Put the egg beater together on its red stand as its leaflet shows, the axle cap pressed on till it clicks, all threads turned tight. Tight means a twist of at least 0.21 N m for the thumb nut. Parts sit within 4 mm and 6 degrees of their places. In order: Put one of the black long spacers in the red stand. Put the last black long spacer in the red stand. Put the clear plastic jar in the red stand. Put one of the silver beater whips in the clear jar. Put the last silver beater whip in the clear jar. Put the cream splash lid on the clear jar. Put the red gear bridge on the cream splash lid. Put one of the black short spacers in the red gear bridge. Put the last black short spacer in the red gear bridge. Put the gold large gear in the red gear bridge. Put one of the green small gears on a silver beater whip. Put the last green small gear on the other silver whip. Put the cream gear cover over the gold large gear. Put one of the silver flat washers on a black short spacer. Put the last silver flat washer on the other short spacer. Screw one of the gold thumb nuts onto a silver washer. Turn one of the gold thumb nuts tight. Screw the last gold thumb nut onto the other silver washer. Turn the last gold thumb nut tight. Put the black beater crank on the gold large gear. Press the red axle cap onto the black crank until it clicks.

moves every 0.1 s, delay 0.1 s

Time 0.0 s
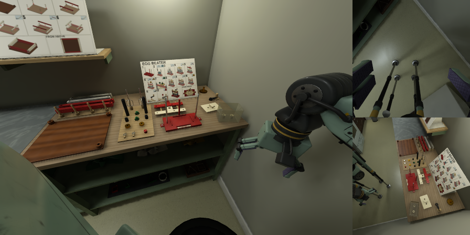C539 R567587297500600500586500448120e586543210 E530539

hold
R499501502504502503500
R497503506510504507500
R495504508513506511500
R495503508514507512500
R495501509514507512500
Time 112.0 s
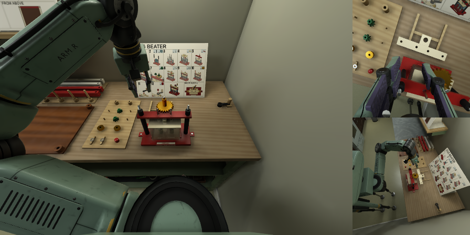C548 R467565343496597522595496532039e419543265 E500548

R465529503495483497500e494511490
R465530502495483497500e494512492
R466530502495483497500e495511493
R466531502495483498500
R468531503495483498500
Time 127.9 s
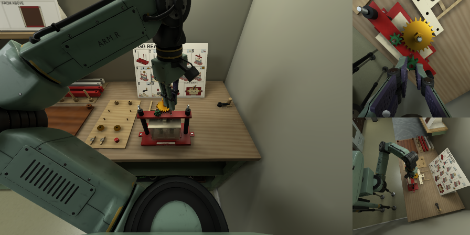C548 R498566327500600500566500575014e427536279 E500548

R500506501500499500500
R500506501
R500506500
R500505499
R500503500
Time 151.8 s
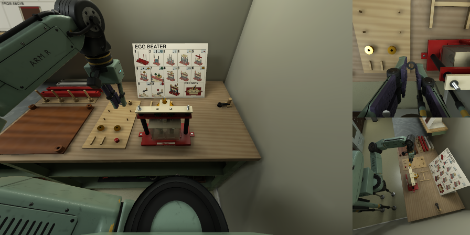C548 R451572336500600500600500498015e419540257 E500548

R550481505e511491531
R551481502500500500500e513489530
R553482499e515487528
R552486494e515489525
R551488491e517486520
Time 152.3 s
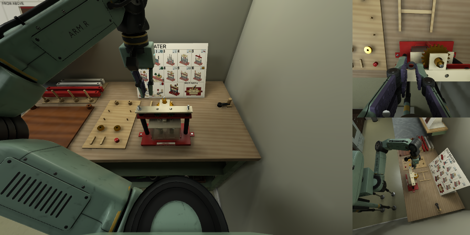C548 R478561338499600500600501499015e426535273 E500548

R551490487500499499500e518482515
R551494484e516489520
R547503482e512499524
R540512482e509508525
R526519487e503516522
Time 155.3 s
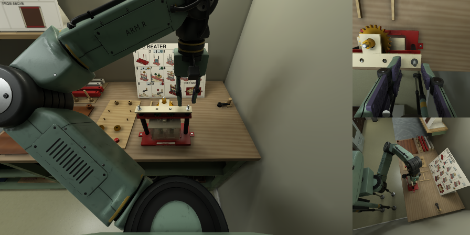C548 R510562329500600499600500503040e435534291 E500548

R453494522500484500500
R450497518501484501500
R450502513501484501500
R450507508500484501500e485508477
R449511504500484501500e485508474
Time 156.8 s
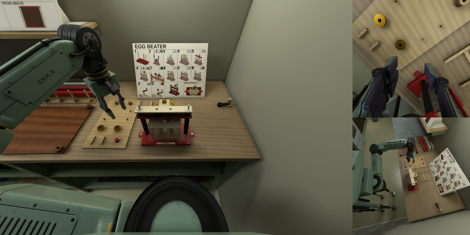C548 R439587337500600500562500579048e416548253 E500548

R484536496500492501500e496514490
R493522498
R498508500501499500500
hold
R500499500
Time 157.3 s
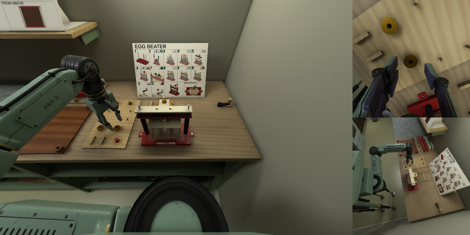C548 R431602335500600500550500586048e413555248 E500548

hold
hold
R500511500
R500522500
R500522500
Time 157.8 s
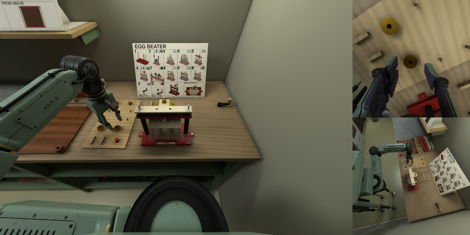C548 R431603335500600500550500586048e413556248 E500548

R500515500
R500507500
hold
hold
R500500500500500500468
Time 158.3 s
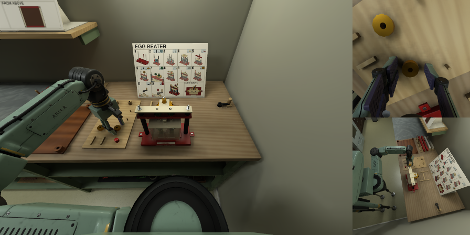C548 R431610335500600500550500586048e412560247 E500548

hold
hold
hold
hold
hold
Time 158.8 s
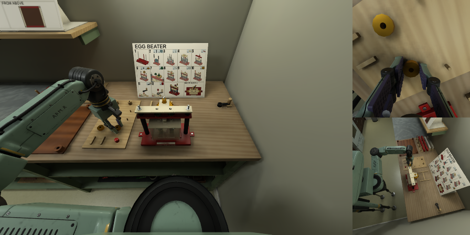C548 R431610335500600500550500586028e412560247 E500548

hold
hold
hold
hold
R500495500
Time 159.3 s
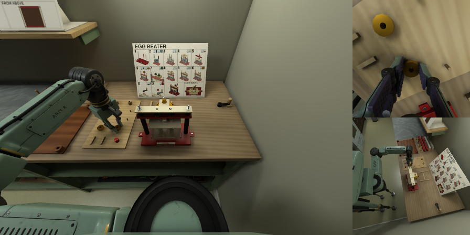C548 R431610335500600500550500586027e412560247 E500548

R501488500500499500500
R505475501500497500500e503485502
R510464502500494500500e506475505
R514457501500492500500
R518455500500490500500
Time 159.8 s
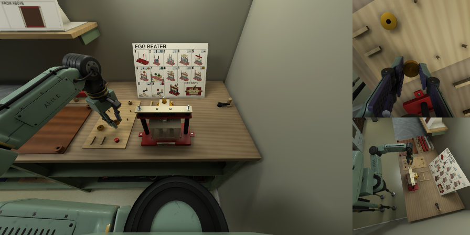C548 R434598335500600500545500589027e414554248 E500548

R520456497499490500500
R523456494499490500500e511471503
R525459491500490500500e509478501
R528460488500489499500e505489505
R532465488500490499500e502497510
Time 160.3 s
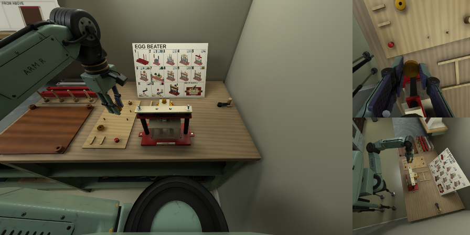C548 R446575332499600500527500596027e418540250 E500548

R535470489499490499500e501500516
R538478491499490500500e502499520
R537485495499491500500e502500522
R529496499e502501518
R518504501500498499500
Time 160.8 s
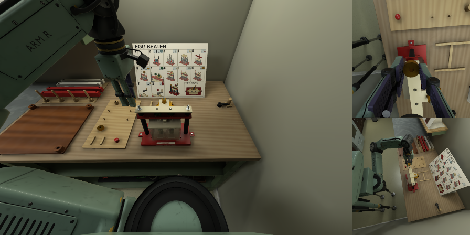C548 R465562328499600500510500600027e420539258 E500548

R508506501
hold
hold
hold
R500502500
R500505500
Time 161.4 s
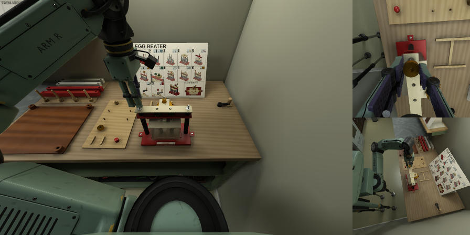C548 R468563328500600500509500600027e420539261 E500548

R500506500
R500506500
R500508500
R500509500
R500506500
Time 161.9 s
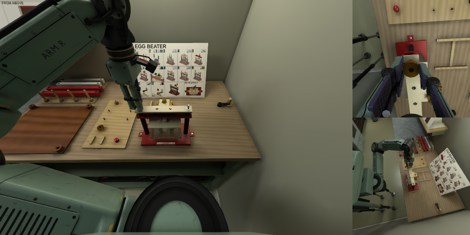C548 R468567328500600500509500600027e419541260 E500548

hold
hold
R500501501500508500500e501496498
R500501501500518500500e502494497
R500501501500532500500e501497498
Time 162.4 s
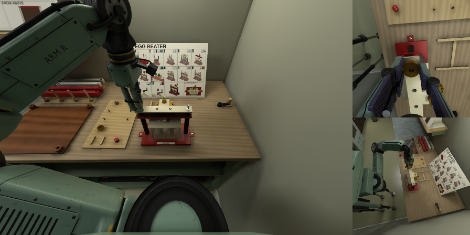C548 R468568328500600500514500599027e419541260 E500548

R500501501500545500500e500501501
R500501501500551500500e499503502
R500501501500553500500e499503503
R500501501500552500500e499503503
R500501501500553500500e499502502
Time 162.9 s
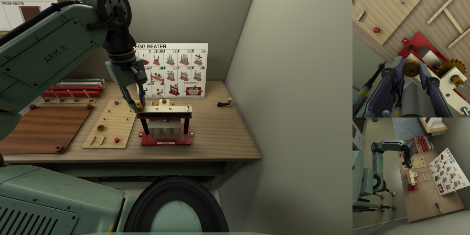C548 R468568328500600500580500560027e419541260 E500548

R500501501500553500500e500499499
R500501501500553500500e501498499
R500501501500552500500e500501500
R500501501500553500500e500501501
R500501501500552500500e500499499
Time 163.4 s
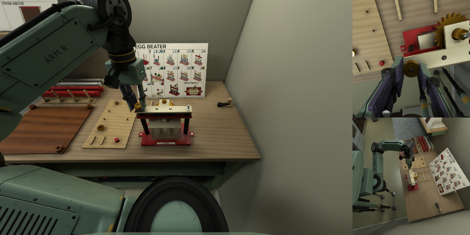C548 R468568328500600500595500468027e419541260 E500548

R500501501500552500500e500499499
R500501501500553500500e500500500
R500501501500553500500e500501501
R500501501500553500500e500499499
R500501501500552500500e500499499
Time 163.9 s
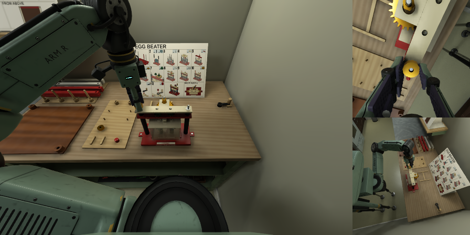C548 R468569328500600500527500404027e419541260 E500548

R501501501500553500500e500500500
R501501501500552500500e499502501
R501501501500552500500e499503502
R501501501500553500500e499503502
R500501501500553500500e499503501
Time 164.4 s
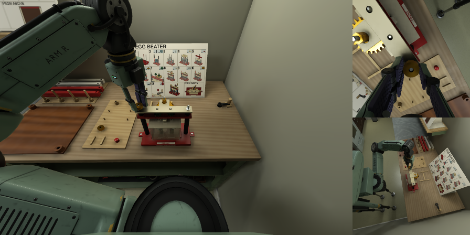C548 R468569328500600500436500423027e419542260 E500548

R501501501500552500500e500499499
R501501501500552500500e500499499
R501501501500553500500e499504503
R501501501500553500500e496516512
R501501501500549500500e495518513
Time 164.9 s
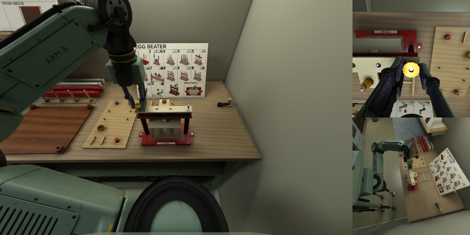C548 R468569328500600500400500510027e419542261 E500548

R501501501500530500500e498508507
R501501501500511500500
hold
hold
R501501501500492500510
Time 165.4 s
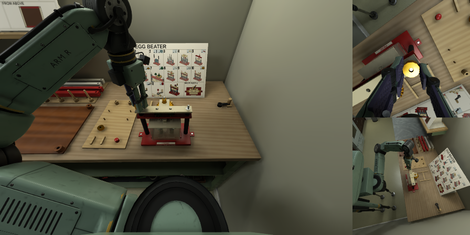C548 R468569328500600500416500554027e418547264 E500548

R501501501500482500508e502490493
R500500500500466500500e505481485
R499499500500452500500
R500499500500446500500e504488491
R500500500500444500500e501497497
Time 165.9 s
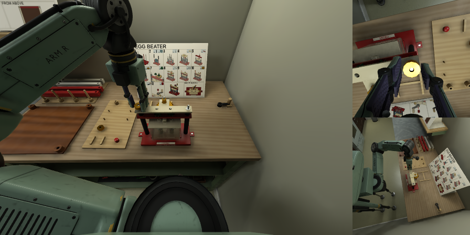C548 R468569328500600500401500511035e420540259 E500548

R500500500500444500500e499501499
R500500500500444500500e500499499
R500500500501445500500e500499499
R500500500500444500500e499502500
R500500500500445500500e499503502
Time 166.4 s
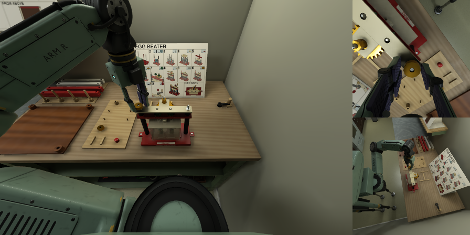C548 R468569328500600500441500419035e420539258 E500548

R500500500500444500500e499502501
R500500500500444500500e500499499
R500500500500445500500e500499499
R500500500500445500500e501498499
R500500500500445500500e500500499
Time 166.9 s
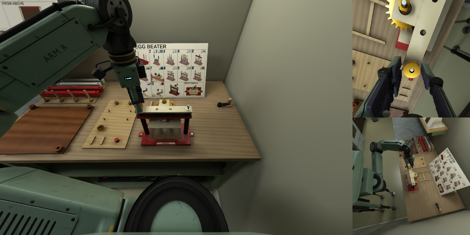C548 R468569328500600500540500408035e420539258 E500548

R500499500500445500500e499503502
R500499500500445500500e499503502
R500500500500443500500e499501500
R500500500500445500500e500499499
R500500500500445500500e500499499
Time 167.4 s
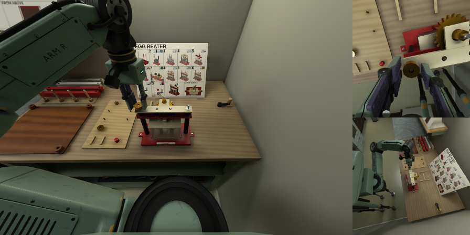C548 R468569328500600500599500488035e420539259 E500548

R500500500500445500500e500499498
R500500500500444500500e499502500
R500500500500444500500e499503502
R500500500500445500500e499501500
R500500500500444500500e500499499
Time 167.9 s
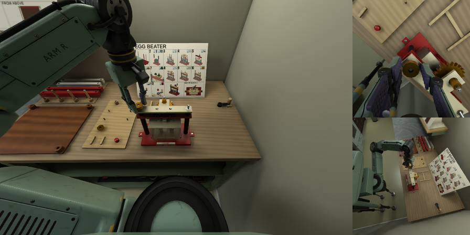C548 R468569328500600500561500579035e420539259 E500548

R500500500500445500500e500499499
R500500500500444500500e500500499
R500500500500444500500e499502500
R500500500500449500500e499503502
R500500500500467500500e498504502
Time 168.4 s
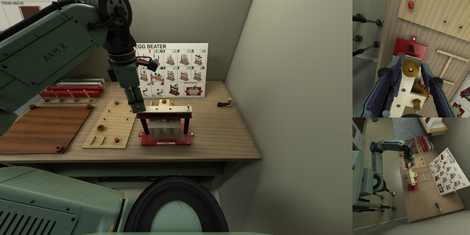C548 R468569328500600500463500593035e420539259 E500548

R501500500500488500500
hold
R500500500
R500500500500502500480
R500500500500508500500e501497497
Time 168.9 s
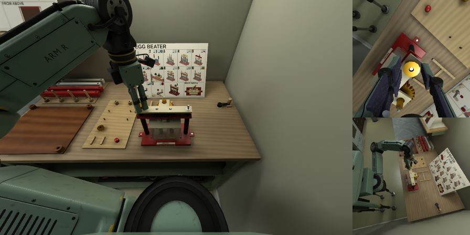C548 R468569328500600500438500578035e420540259 E500548

R500500500500517500500e502495496
R500500500500533500500e501497497
R500500500500548500500e497507504
R500500500500556500500e497508505
R500500500500556500500e499503502
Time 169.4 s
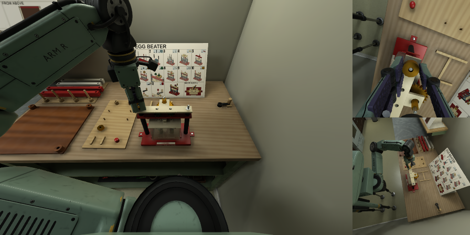C548 R468569328500600500480500598028e420540259 E500548

R500500500500556500500e499503501
R500500500500556500500e499503502
R499500500500556500500e499502501
R499500500500556500500e500500500
R499500501500556500500e500501501
